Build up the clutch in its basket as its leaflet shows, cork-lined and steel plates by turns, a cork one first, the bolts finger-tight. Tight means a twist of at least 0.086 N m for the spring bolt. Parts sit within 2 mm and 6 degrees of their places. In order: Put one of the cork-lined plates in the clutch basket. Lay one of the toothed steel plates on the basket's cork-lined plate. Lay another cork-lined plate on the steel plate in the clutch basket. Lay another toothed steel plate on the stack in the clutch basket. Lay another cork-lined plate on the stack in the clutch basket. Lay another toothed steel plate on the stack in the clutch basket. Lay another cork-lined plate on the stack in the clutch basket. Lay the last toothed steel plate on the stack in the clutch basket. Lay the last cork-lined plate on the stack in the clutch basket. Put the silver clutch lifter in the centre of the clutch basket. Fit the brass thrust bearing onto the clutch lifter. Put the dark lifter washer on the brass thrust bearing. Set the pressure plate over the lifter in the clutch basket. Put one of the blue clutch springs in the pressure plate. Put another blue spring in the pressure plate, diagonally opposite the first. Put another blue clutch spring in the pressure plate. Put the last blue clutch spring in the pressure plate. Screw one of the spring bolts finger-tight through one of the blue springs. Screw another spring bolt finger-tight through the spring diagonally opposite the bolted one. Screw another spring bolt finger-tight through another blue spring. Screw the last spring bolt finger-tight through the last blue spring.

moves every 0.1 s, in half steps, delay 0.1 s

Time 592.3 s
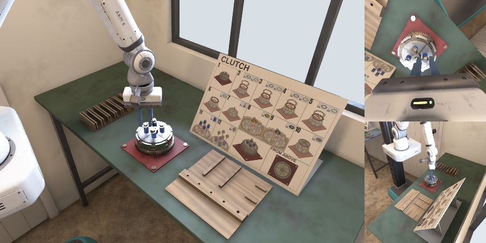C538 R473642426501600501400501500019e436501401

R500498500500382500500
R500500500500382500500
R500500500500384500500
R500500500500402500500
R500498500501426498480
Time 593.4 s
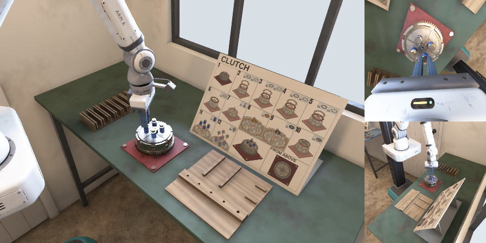C538 R473642426500600500483500401010e436501401

hold
R500500500500546500500
R500500500500592500500
R500500500500618500500
R500500500500618500500
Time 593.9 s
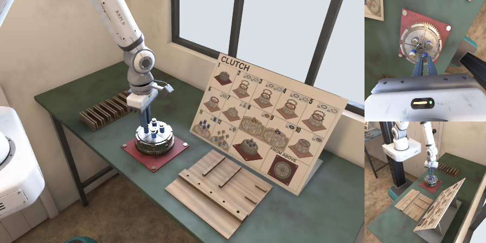C538 R473642426501600500454501411010e436501401

R500500500500618500500
R500500500500618500500
R500500500500620500500
R500500500500620500500
R500500500500618500500
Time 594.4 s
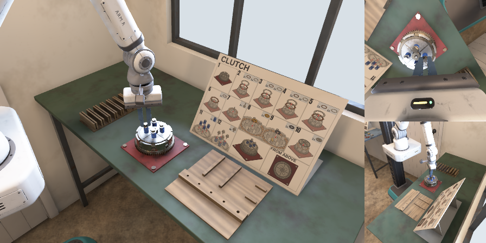C538 R473642426501600500400501495010e436501401

R500500500500618500500
R500500500500618500500
R500500500500620500500
R500500500500620500500
R500500500500618500500
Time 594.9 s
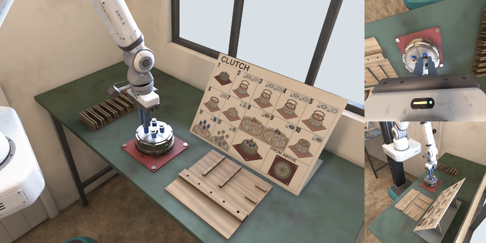C538 R473642426501600500445500584010e436501401

R500500500500618500500
R500500500500618500500
R500500500500618500500
R500500500500618500500
R500500500500620500500
